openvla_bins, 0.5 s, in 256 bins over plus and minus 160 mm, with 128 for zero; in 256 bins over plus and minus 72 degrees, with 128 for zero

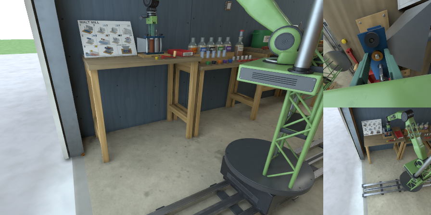R -79 -569 1454, -1 92 40, -44 -36 82, 37. Base. Camera 1018, 1 -92 -40

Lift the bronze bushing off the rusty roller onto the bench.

128 128 128 128 128 128 0 128 128 128
